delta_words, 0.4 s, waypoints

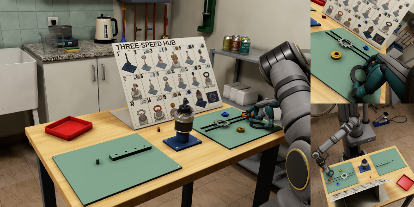R 365 420 912, -22 96 -20, -57 4 82, 32, tips 13 9 92, 13 69 92, 5 37 60. Base. Camera 422, 1 36 93, 100 -3 0

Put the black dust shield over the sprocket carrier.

R left 5 up 17 near 2 tipaway 0 close 15t500508499i500492499m500500498 B500500500
